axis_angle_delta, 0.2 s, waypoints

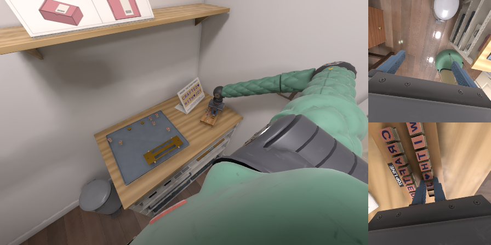R 529 -689 45, 0 0 -100, -92 -39 0, 18. L 522 505 285, 0 0 -100, 0 -100 0, 110. Base. Head -38 49. Camera 118 -49 783, 51 -40 -76, -62 -78 0

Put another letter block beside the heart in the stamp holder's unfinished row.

right position: 0.0 0.0 0.0; rotation: 0.81 -0.58 -0.09 0.1; gripper: 3.3
left position: 0.0 0.0 0.0; rotation: -0.52 -0.83 0.20 0.1
head: 0.1 0.0
